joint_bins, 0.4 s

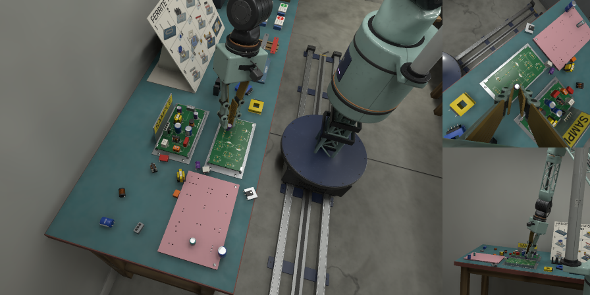R joints -40 41 124 59 11 31, 503 479 68, 0 22 -97, 75 64 15, 15. Torso joints 158. Base. Camera 418 1045 772, 9 -54 -84, -96 -28 7

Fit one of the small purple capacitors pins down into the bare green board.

151 134 123 136 162 137 0 128 128 128 128
